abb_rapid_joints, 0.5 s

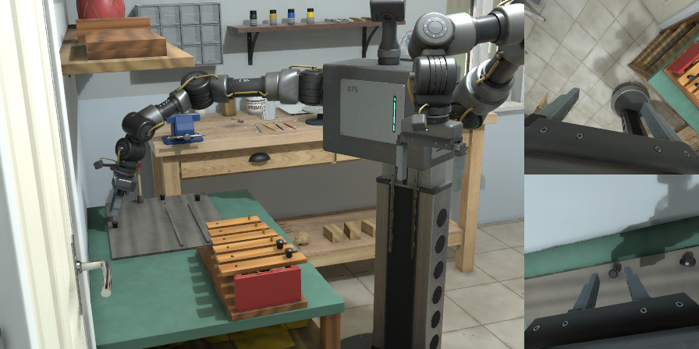R joints 92 60 -123 59 -45 6 -55, 580 -677 68, 31 -16 -94, -48 -88 -1, 44. L joints -37 140 43 100 -76 36 138, 499 389 364, 0 0 -100, 0 -100 0, 110. Torso joints 721. Base. Camera 1559 967 740, -68 -67 -29, -70 72 -3
T_ROB_R: MoveAbsJ [92.2,59.9,-123.3,59.1,-45.5,5.8,-55.2], vmax, fine, tool0;
T_ROB_R: g_MoveTo 44.3;
T_ROB_L: MoveAbsJ [-37.3,139.9,43.0,100.1,-75.8,35.6,138.1], vmax, fine, tool0;
T_ROB_L: g_MoveTo 110.0;
Set_torso [721.0];
Set_base [0.0,0.0,0.0];

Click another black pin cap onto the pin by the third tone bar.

T_ROB_R: MoveAbsJ [91.2,59.8,-123.2,59.3,-44.5,5.0,-54.8], vmax, fine, tool0;
Set_base [-0.1,0.0,0.0];
